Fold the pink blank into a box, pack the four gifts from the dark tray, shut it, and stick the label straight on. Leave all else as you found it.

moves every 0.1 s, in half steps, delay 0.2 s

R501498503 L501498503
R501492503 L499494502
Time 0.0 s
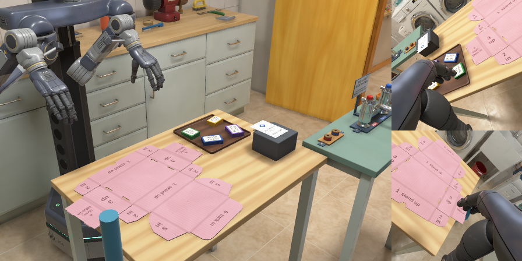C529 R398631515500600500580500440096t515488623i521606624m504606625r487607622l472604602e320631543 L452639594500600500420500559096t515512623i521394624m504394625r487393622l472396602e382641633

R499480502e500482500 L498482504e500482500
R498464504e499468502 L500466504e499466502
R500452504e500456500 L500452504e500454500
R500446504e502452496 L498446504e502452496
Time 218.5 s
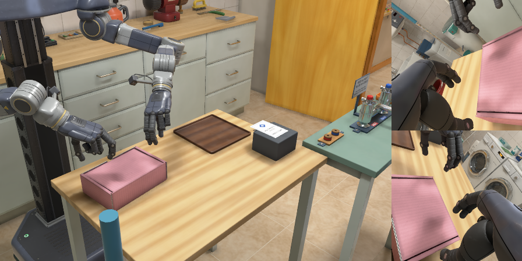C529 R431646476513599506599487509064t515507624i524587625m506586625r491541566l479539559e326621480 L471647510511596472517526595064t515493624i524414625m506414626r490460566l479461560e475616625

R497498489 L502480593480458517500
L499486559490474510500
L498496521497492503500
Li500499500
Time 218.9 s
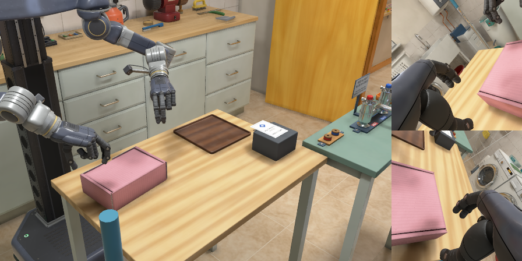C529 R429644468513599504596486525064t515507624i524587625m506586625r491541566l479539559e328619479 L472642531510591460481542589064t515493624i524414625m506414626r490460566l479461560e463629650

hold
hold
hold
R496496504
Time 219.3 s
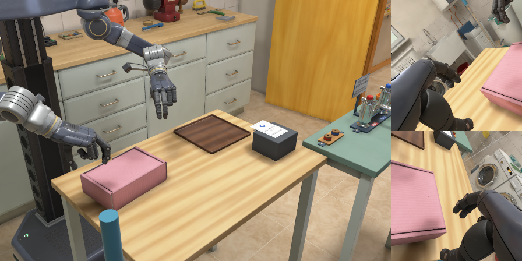C529 R430644467513599504596486525064t515507624i524587625m506586625r491541566l479539559e328619479 L472642533510590459477543588064t515493624i524413625m506414626r490460566l479461560e461631652

hold
R497498503 L499498501
hold
hold
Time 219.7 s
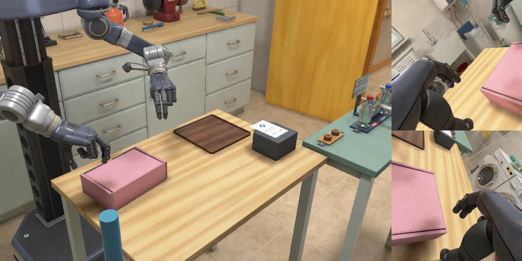C529 R429644468513599504596486525064t515507624i524587625m506586625r491541566l479539559e328619479 L472642533510591459477542588064t515493624i524413625m506414626r490460566l479461560e461631652

hold
B498503500
B491513500
B482527500
R501494513 B475537500
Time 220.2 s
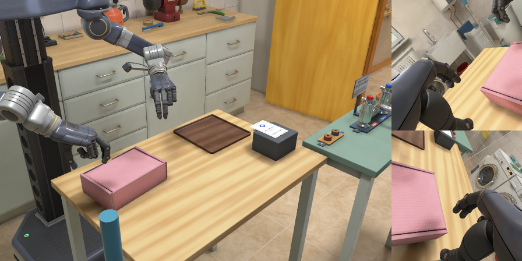C529 R429644468513599504596486525064t515507624i524587625m506586625r491541566l479539559e328619480 L472642534511591459477542588064t515493624i524413625m506414626r490460566l479461560e461631653

B472541500
B473539500
B478531500
B487519500
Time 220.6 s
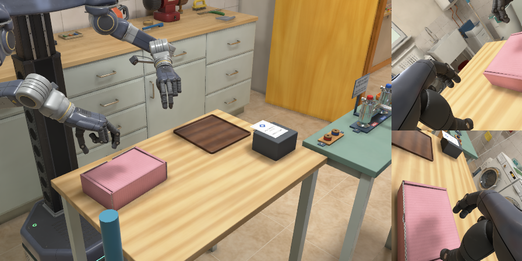C529 R433643490513599503596486525064t515507624i524587625m506586625r491541566l479539559e331619497 L476641555510590459477543587064t515493624i524413625m506414626r490460566l479461560e464631670

hold
hold
hold
hold
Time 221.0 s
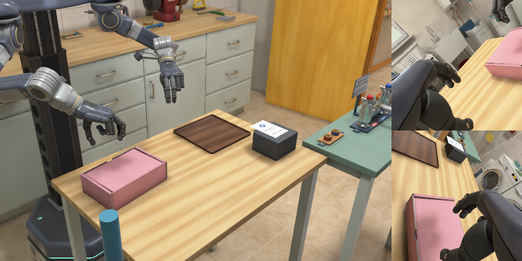C529 R435644497513599503596486525064t515507624i524587625m506586625r491541566l479539559e333619509 L477642563510590459477543588064t515493624i524413625m506414626r490460566l479461560e466631681

R498494510499498499500
hold
hold
R499500499
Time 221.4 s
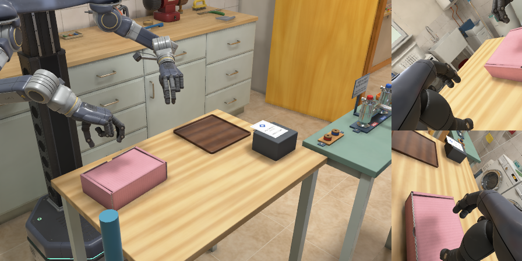C529 R434644496514599504596486525064t515507624i524587625m506586625r491541566l479539559e333619508 L477641562510591459477543588064t515493624i524413625m506414626r490460566l479461560e466631680

hold
hold
L540496509494492497500t500494500i500507500m500507500
L580496516487484493500t500488500i500512500m500512500
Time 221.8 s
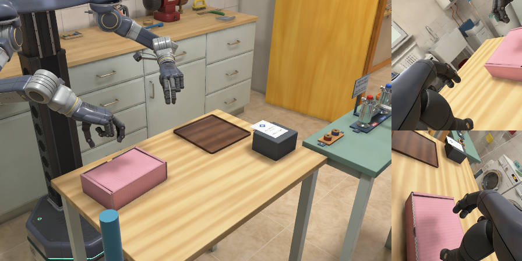C529 R434644496514599504596486525064t515507624i524587625m506586625r491541566l479539559e333619508 L477642562510591459477542588064t515493624i524413625m506414626r490460566l479461560e466631681

L595496516486480491500i500512500m500512500
L595496516486480491500t500490500i500510500m500506500
L593494515486480491500t500497500m500506500e494506503
L593494515486480491500t500497500
